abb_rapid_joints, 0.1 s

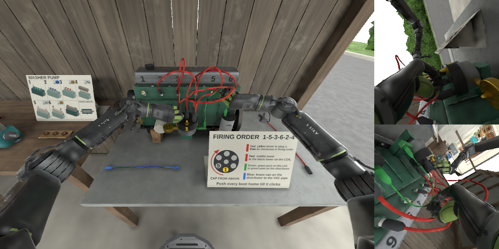R joints 54 49 -41 87 -46 41 8, 627 -176 416, 88 44 19, -39 89 -25, 12, tips 14 32 124, 25 57 125, 8 61 125, -10 43 56, -22 42 51. L joints 64 35 -58 79 -57 52 48, 598 43 305, 69 -58 -42, 62 78 -5, 13, tips 15 -32 124, 24 -58 125, 7 -60 125, -10 -43 56, -22 -42 51. Torso joints 401. Base. Head 0 41. Camera 108 -1 678, 75 0 -66, 0 -100 0
T_ROB_R: MoveAbsJ [53.9,49.3,-41.3,87.5,-45.8,40.7,8.5], vmax, fine, tool0;
T_ROB_R: g_MoveTo 12.1;
T_ROB_R: Set_thumb [14.5,31.9,124.4];
T_ROB_R: Set_index [25.5,57.1,125.3];
T_ROB_R: Set_middle [8.1,60.8,125.1];
T_ROB_R: Set_ring [-9.7,42.9,56.3];
T_ROB_R: Set_little [-22.1,42.0,50.5];
T_ROB_L: MoveAbsJ [63.8,35.4,-58.1,79.4,-57.1,51.5,48.2], vmax, fine, tool0;
T_ROB_L: g_MoveTo 12.8;
T_ROB_L: Set_thumb [15.2,-31.5,124.4];
T_ROB_L: Set_index [23.5,-58.3,125.2];
T_ROB_L: Set_middle [7.0,-60.3,125.2];
T_ROB_L: Set_ring [-10.5,-42.7,56.0];
T_ROB_L: Set_little [-22.0,-41.9,51.1];
Set_torso [401.1];
Set_base [0.0,0.0,0.0];
Set_head [0.0,41.3];

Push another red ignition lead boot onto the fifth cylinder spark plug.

T_ROB_R: MoveAbsJ [53.9,49.3,-41.3,87.4,-45.8,40.7,8.4], vmax, fine, tool0;
T_ROB_R: g_MoveTo 0.4;
T_ROB_R: Set_thumb [18.7,61.9,111.4];
T_ROB_R: Set_index [21.2,42.2,119.2];
T_ROB_R: Set_middle [5.9,45.8,118.1];
T_ROB_R: Set_ring [-10.1,42.6,57.0];
T_ROB_R: Set_little [-21.9,42.1,50.4];
T_ROB_L: MoveAbsJ [61.0,35.7,-56.4,80.1,-55.2,49.0,47.8], vmax, fine, tool0;
T_ROB_L: g_MoveTo 0.0;
T_ROB_L: Set_thumb [20.6,-68.0,106.9];
T_ROB_L: Set_index [20.5,-40.8,117.2];
T_ROB_L: Set_middle [5.0,-43.8,117.2];
T_ROB_L: Set_ring [-10.7,-42.9,55.7];
T_ROB_L: Set_little [-21.2,-41.1,50.8];
Set_base [0.1,-0.1,0.0];
